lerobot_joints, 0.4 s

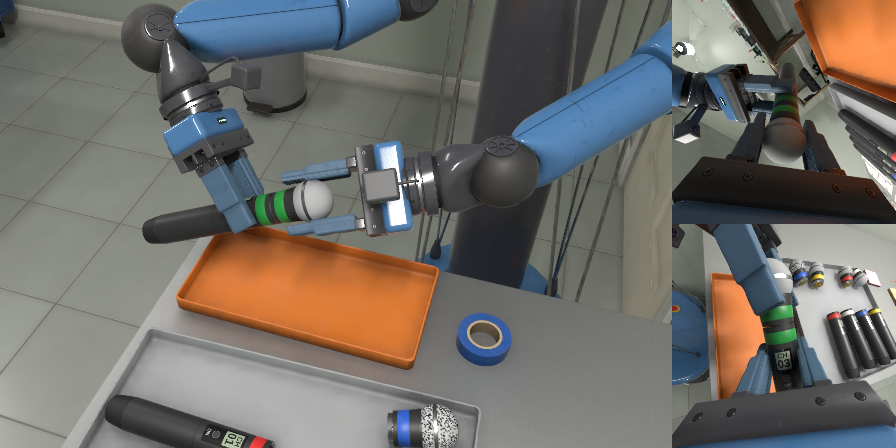R joints 55 -7 102 47 -104 46, 369 -350 128, 48 55 -68, 87 -19 46, 35. L joints -50 7 73 86 -29 -51, 371 -293 157, 18 -96 -19, 72 26 -64, 47. Torso joints 786. Camera 882 -159 645, -70 -12 -70, -17 98 0
{"right_j1.pos": 54.8, "right_j2.pos": -6.6, "right_j3.pos": 102.3, "right_j4.pos": 47.2, "right_j5.pos": -104.0, "right_j6.pos": 45.9, "right_grip.pos": 37, "left_j1.pos": -49.5, "left_j2.pos": 6.9, "left_j3.pos": 72.6, "left_j4.pos": 86.0, "left_j5.pos": -29.3, "left_j6.pos": -50.7, "left_grip.pos": 50, "t1.pos": 786.2}

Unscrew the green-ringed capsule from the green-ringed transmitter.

{"right_j1.pos": 54.9, "right_j2.pos": -6.7, "right_j3.pos": 102.4, "right_j4.pos": 47.3, "right_j5.pos": -104.1, "right_j6.pos": 45.7, "right_grip.pos": 27, "left_j1.pos": -52.0, "left_j2.pos": 5.5, "left_j3.pos": 78.2, "left_j4.pos": 62.3, "left_j5.pos": -24.8, "left_j6.pos": 2.1, "left_grip.pos": 40, "t1.pos": 786.3}
